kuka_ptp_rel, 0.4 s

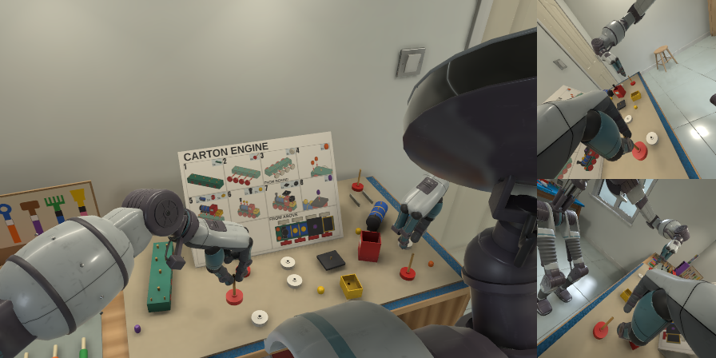R joints 99 72 -78 112 124 -70 -75, 555 -272 118, -3 11 -99, -27 96 12, 12, tips 21 36 154, 23 81 155, 9 55 93. L joints 90 70 -66 126 103 -55 -34, 547 177 148, 2 -11 -99, -16 98 -11, 0, tips 21 -46 153, 25 -67 155, 9 -56 79. Torso joints 418. Base. Camera -66 326 822, 78 -28 -56, -33 -94 2

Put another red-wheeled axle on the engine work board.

R: PTP_REL {A1 -0.10, A2 0.06, A3 -0.06, A4 0.09, A5 -0.04, A6 0.11, A7 -0.05}
R: GRIP(12.0)
L: PTP_REL {A1 -2.76, A2 -1.07, A3 -2.89, A4 -2.22, A5 -0.10, A6 2.05, A7 -7.02}
SET_torso({t1 1.1})
